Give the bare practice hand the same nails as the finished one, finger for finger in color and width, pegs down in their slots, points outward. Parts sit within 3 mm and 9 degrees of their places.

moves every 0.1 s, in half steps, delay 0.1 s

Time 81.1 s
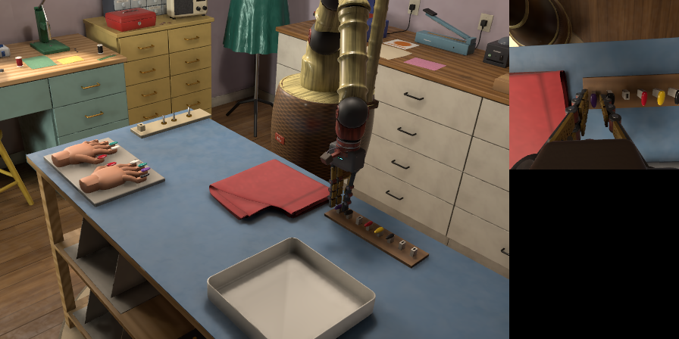C529 R570705565500600500565500424024e566562636

hold
hold
hold
hold
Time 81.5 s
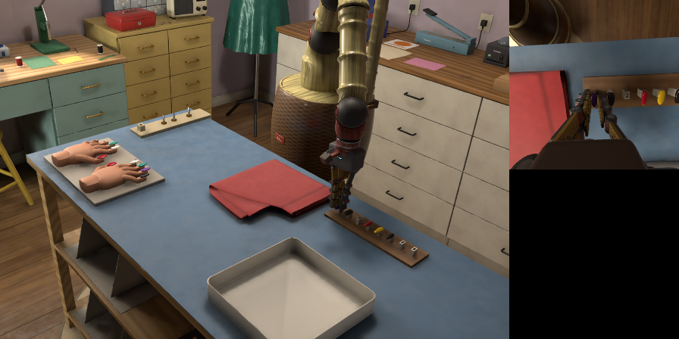C529 R570705565500600500565500424013e566562636

R497502500500500500495
hold
hold
hold
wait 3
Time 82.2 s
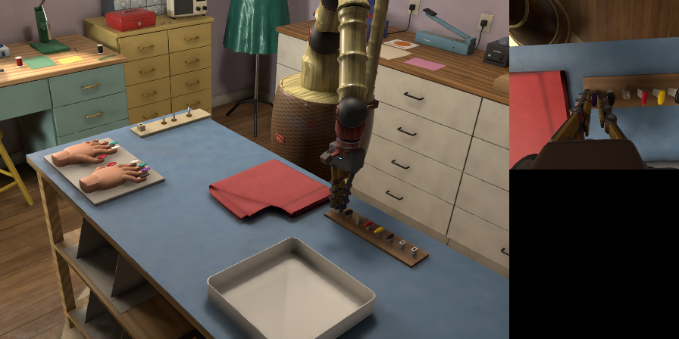C529 R570705565500600500565500424013e566562636

R497494500
R497486500
R498472499
R497462500496500499500
R488448504483502500500
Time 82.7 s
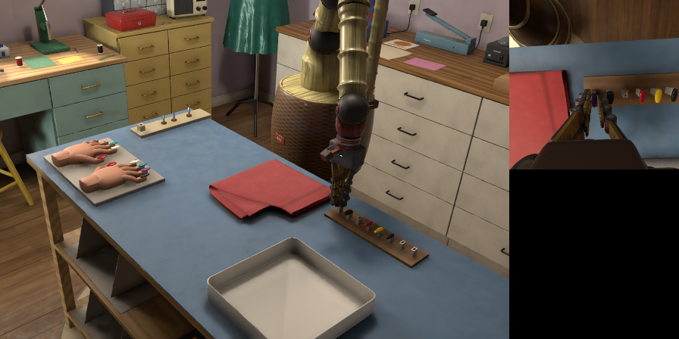C529 R570702565500600499565499424013e566561637

R473440510469506502500
R451440521462512502500
R429450531462520502500
R409466538464532499500
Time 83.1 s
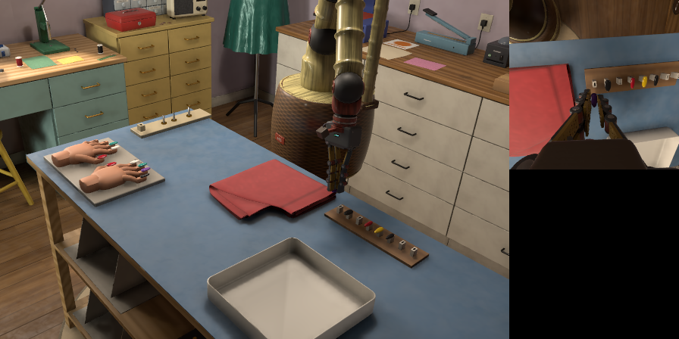C529 R565690567498598481561486422013e564548650

R393478544470544498500
R386490549482550494500
R385496551491550491500
R385500551497548490500
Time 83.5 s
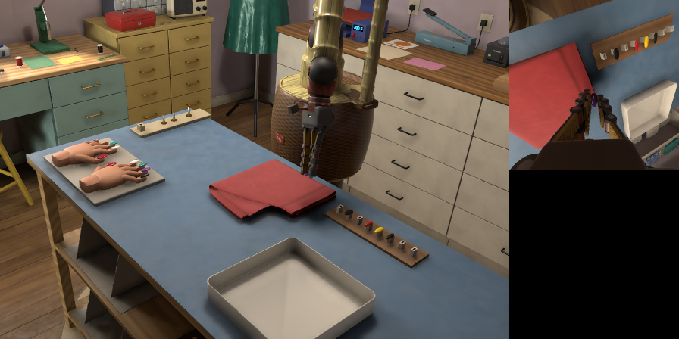C529 R545684576491592461536466413013e557540664

R384500553498548489500
R383498554498548489500
R382500556498550489500
R381500553498550489500
